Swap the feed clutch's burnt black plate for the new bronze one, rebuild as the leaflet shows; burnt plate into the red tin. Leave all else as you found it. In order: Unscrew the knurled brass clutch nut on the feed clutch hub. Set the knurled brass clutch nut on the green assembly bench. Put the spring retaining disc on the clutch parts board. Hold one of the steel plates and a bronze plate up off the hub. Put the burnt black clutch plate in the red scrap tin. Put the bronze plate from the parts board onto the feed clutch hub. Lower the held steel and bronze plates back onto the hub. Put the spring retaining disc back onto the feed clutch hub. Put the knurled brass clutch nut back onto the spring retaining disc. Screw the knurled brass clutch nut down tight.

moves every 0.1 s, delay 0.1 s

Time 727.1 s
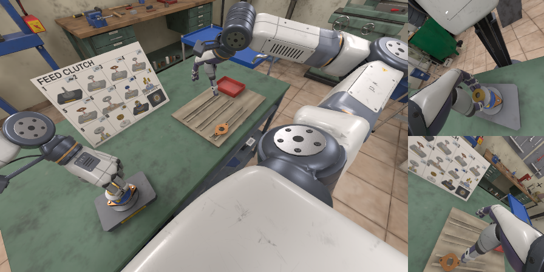C552 R501578373500600500439500579096t515488623i523606624m506606625r490540566l479539560e597543334 L435608291500600499404500529029t515476624i524432625m507432625r490460564l479461557e381551229

L500500500501464500500i499508498r500500497l501500498
L500500500500454501500m499510497l500500498e488486464
L499500500500449500500r500500497l500500498
L499500501501448500500e493473466
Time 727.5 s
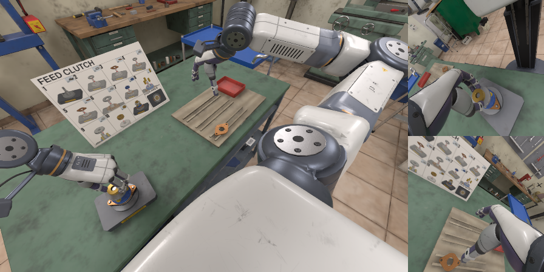C552 R501578373500600500439500579096t515488623i523606624m506606625r490540566l479539560e597543335 L435608292499600499403499477028t515476624i524432625m506432625r490460561l479460555e378548219

L500500500501453500500r500499497l500499498e499462477
L499500500501461500500
L499500500500467500500
L500500500500468500500r500499498l500499498e505477499
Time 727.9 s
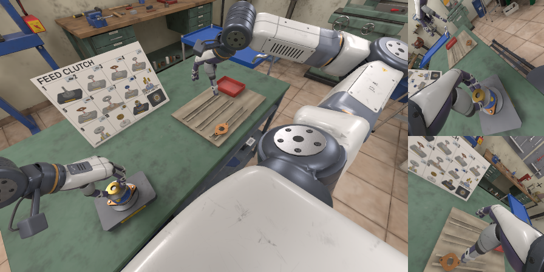C552 R501578373500600500439500579096t515488623i523606624m506606625r490540566l479539560e596543335 L435608292500600500434499425028t515476624i524432625m506432625r490459558l478459552e376535210

L500500499500468500500e499502497
L500500499500468500500e493528495
L499500500500466500500r500498499e494541501
L499500500500460501500
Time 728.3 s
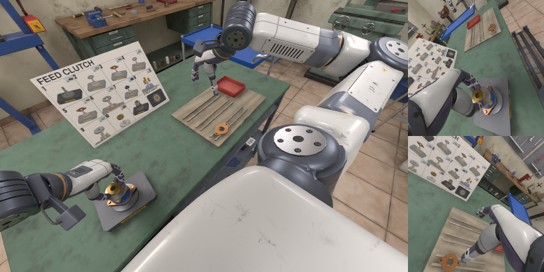C552 R501578373500600500439500579096t515488623i523606624m506606625r490540566l479539560e597543334 L435608291500600499473499404028t514476624i524432625m506432625r490458556l478458551e376534208

L500500500500453501500
L500500500501448501500
L500500500500447500500
L500500500500446500500e519503554
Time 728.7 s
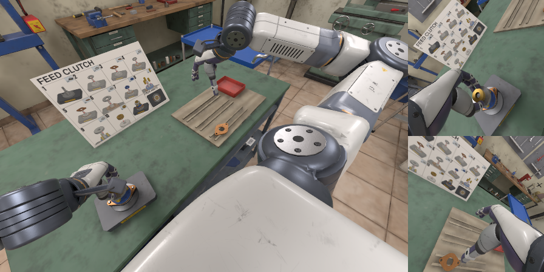C552 R501578373500600500439500579096t515488623i523606624m506606625r490540566l479539560e596543334 L435608291500600500537500407028t515476624i524432625m506432625r490457555l478458550e377544217

L500500500499446501500e526496557
L500500500499446501500e529486553
L500500500499446501500e532472547
L500500500499446501500e536464542
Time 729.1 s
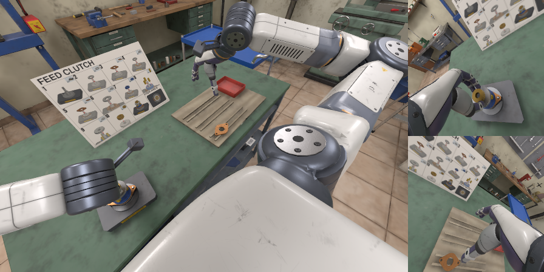C552 R501578373500600500439500579096t515488623i523606624m506606625r490540566l479539560e596543334 L435608292501600501594500466028t515476624i524433625m506432625r490457555l478458550e389540242

L500500500499446501500e537462535
R500500500 L500500500499452500500e530469524
L500499500499461500500t502485497i499506499m500509497e521483516
L500500500499477500500t501493499i499503500m500504499
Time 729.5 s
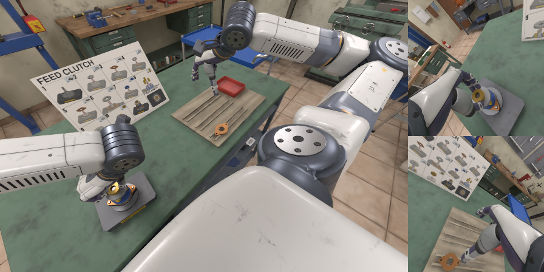C552 R501578373500600500439500579096t515488623i523606624m506606625r490540566l479539560e596544334 L435608292499600501597500526028t514476624i524433625m506432625r490457555l478458550e399530251

L500500500499495500500t500501500i500499500m500499500
L500500500499514499500t500502500i500497500m500498500
L500500500499529499500t501504500i500495500m500496500
L500500499499542500500t500504500m500496500
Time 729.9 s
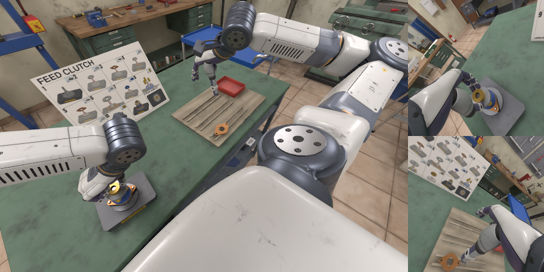C552 R501578373500600500439500579096t515488623i523606624m506606625r490540566l479539560e596543334 L435608292500600500597500526033t514478624i524430625m506430626r490457555l478458550e401528252

L500500499500552500500t500502500e486484477
L500500499500557500500t500501500i500499500m500497500r500502504l500501504
L500500499500558500500i500499500r500501503l500501503e476487461
L500500499500558500500t501500500i500499500r500502506l501502505
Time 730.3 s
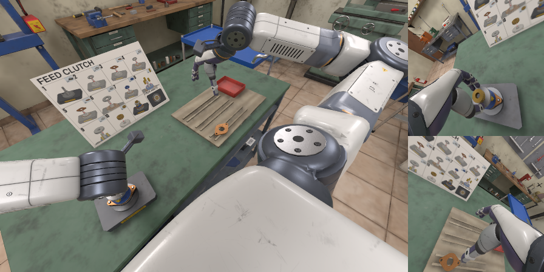C552 R501578373500600500439500579096t515488623i523606624m506606625r490540566l479539560e596543334 L435608292499600500589500455040t514481624i524427625m506426626r490458558l478459553e396523244

L500500500500558499500i500499500l500501502e473494448
L500500500500558499500i500499500m501500499l500500502
L500500500500558499500r500500502l500500502e483492450
L500500500500553499500r500500502
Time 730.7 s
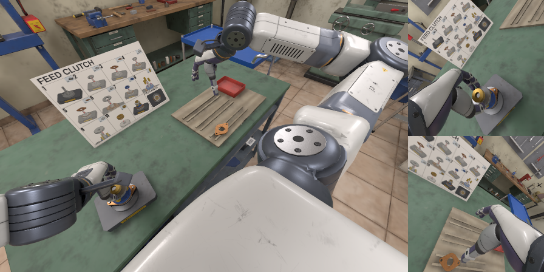C552 R501578373500600500439500579096t515488623i523606624m506606625r490540566l479539560e597543334 L435608291499600499528499404040t515481624i524426625m506425625r490459562l478460556e386520225

L500500500500547499500r500500502e505475481
L500500500500541499500r500500502l500500502
L500499501500531499500r500500502
L499498503501518499500
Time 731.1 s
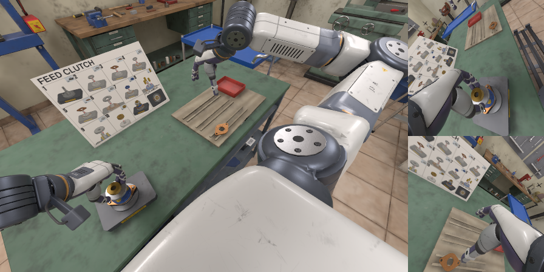C552 R501578373500600500439500579096t515488623i523606624m506606625r490540566l479539560e597543334 L436608291499600499464499407041t515481624i524425625m507425625r490459565l478460558e387510217

L497499505501510500500l501501501e510489507
L498500502500508500500e481522489
L499501498500509499500
L498500497500510499500
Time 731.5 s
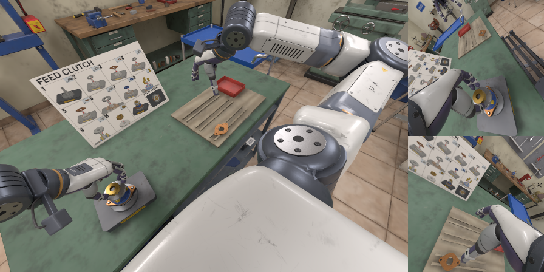C552 R501578373500600500439500579096t515488623i523606624m506606625r490540566l479539560e596543334 L435608292499600500450499413041t515481624i524425625m507425625r490460566l479461560e391505219

L500500499500511500500
L501500501500510500500
L501500501500510500500e486529492
L500500500499510500500
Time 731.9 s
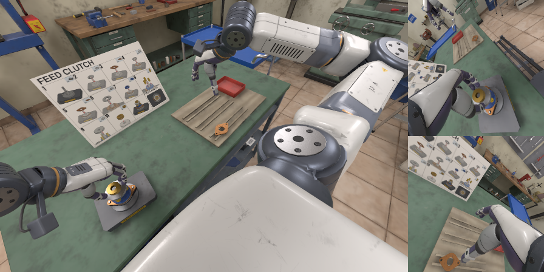C552 R501578373500600500439500579096t515488623i523606624m506606625r490540566l479539560e596543334 L435608292500600500438500421041t515481624i524425625m507425625r490460566l479461560e382518213

L499500500500510500500e490526495
L500500500500511500500
L500501500500524500500e489547499
L500500500500539500500
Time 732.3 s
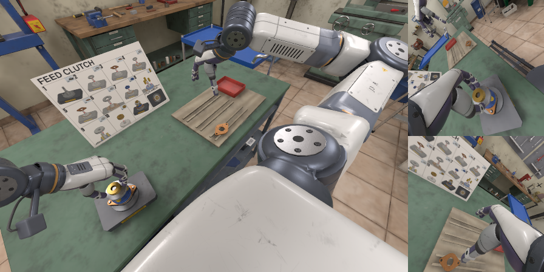C552 R501578373500600500439500579096t515488623i523606624m506606625r490540566l479539560e597543334 L435608292499600500426499433041t515481624i524425625m507425625r490460566l479461560e379528211

L499501500499550499500
L499500501500555500500t500499500i500501500
L501500501500553500500t500495500i500505500m500504500
L502500501500544500500e513508536
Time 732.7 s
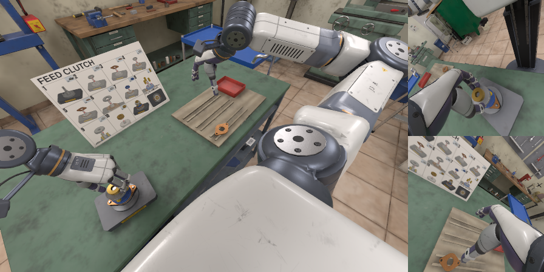C552 R501578373500600500439500579096t515488623i523606624m506606625r490540566l479539560e597543334 L435608291500600500400500496040t515481624i524426625m507425625r490460566l479461560e378546219

L501500500499529500500t500496500i500505500m500504500
L500500500t500501500i500505500m500504500
Li500501500m500504500
Lm500501501
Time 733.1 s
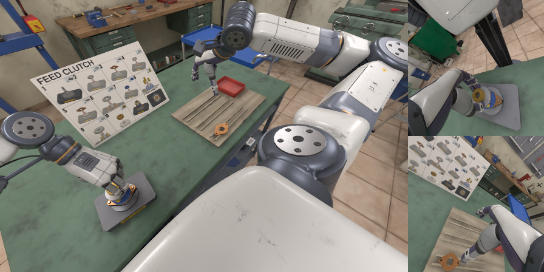C552 R501578373500600500439500579096t515488623i523606624m506606625r490540566l479539560e596543334 L435608291500600500405500530033t515478624i524431626m507430625r490460566l479461560e381549229

Lt500493499i499504499m500502499r500500499l500500499
L500500500500497500500t501487497i499507498m500504498r500500497l500500497
L500500500500486500500t500492499i499505499m500503499l501500497
L499500500500472501500t500491499r500500497e491496478
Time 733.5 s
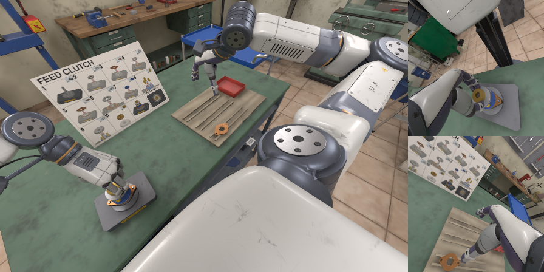C552 R501578373500600500439500579096t515488623i523606624m506606625r490540566l479539560e596543334 L435608291500600500404500526030t515477624i524432625m507431625r490460564l479461558e381549229

L499500500500459501500t501490498i499506499m499504499r500500497l501499497e488488466
Re499499500 L500500500501450500500t502489498
L500500500501448500500t502488497i499508498m500506498r500500497l500500498
L500500500501450500500t502486497i499509498m500507498r499500497l500500498e498466474
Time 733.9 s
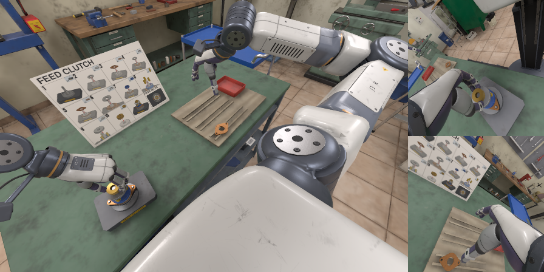C552 R501578373500600500439500579096t515488623i523606624m506606625r490540566l479539560e596543334 L435607291499600499405499468030t514476624i524432625m506431625r491460561l479460554e377544217

L500500500501458500500t502485496l500500498e503459484
L500500500501467500500r500499498l500499498
L500500501500472500500r500499498
L500500500500473499500t503487497i499508498m500505498l500499499e509473503
